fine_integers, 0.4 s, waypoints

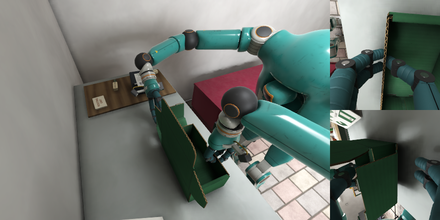R 622 -107 84, 2 84 -55, -1 -55 -84, 93, tips 0 -55 146, 12 54 147, -12 55 147. L 522 112 63, 0 0 -100, 100 2 0, 0, tips 0 6 144, 12 -7 146, -12 -7 146. Base. Camera 768 291 530, -27 -66 -70, -92 38 0
62167,-10697,8352,-21487,244,-139,9315,0,-5543,14555,1152,5423,14660,-1151,5543,14657,52188,11163,6283,-22019,-22382,-19,0,0,637,14413,1152,-687,14558,-1151,-723,14552,0,0,0

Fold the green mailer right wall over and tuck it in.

63129,-9796,6678,-21325,222,-164,9418,0,-5634,14549,1151,5524,14652,-1152,5556,14674,52172,11015,5714,-22015,-22347,20,25,0,-1965,12807,1152,1487,13364,-1151,1571,13260,-2,5,4
